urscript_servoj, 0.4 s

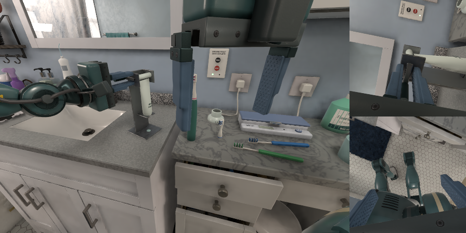R joints 158 42 -101 112 -31 104 -108, 245 -152 229, 0 0 -100, 0 -100 0, 110. L joints 129 26 -124 102 -41 -20 -108, 561 -55 210, 59 -81 1, 3 1 -100, 17. Torso joints 209. Camera 115 -32 306, 83 -31 -46, -35 -94 0
servoj([2.7517, 0.7348, -1.7710, 1.9462, -0.5366, 1.8140, -1.8847]) # right
rq_move(0) # right
servoj([2.2485, 0.4624, -2.1666, 1.7816, -0.7152, -0.3468, -1.8818]) # left
rq_move(216) # left
set_torso([0.209])

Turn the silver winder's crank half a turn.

servoj([2.2636, 0.4800, -2.1643, 1.7959, -0.7108, -0.3383, -1.8782]) # left
rq_move(92) # left
